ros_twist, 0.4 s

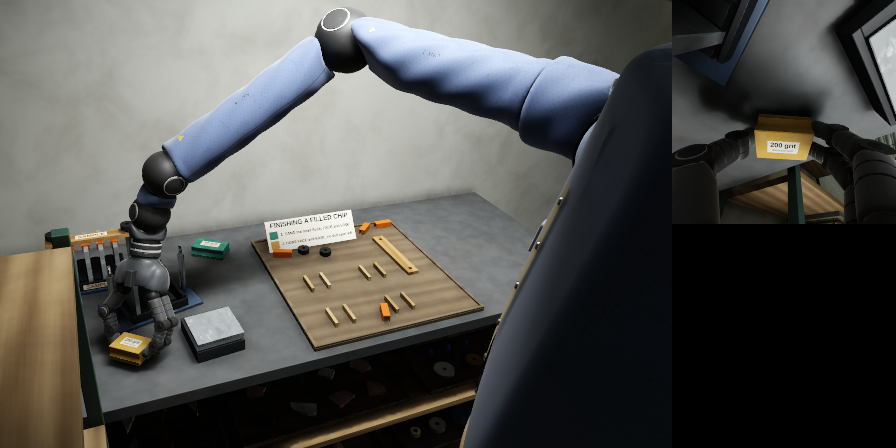R 860 6 891, -11 40 -91, -97 -25 1, 62, tips 0 -43 176, 15 41 177, -15 40 177. Camera 96 611 1654, 41 -78 -46, -87 -49 5

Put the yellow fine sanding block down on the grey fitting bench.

twist: {linear: {x: 0.000, y: 0.005, z: -0.039}, angular: {x: 0.00, y: 0.00, z: 0.00}}
gripper: {position: 0.046}
thumb: {thumb_x: 0.000, thumb_y: 0.000, thumb_z: 0.000}
index: {index_x: 0.000, index_y: 0.000, index_z: 0.000}
middle: {middle_x: 0.000, middle_y: 0.000, middle_z: 0.000}
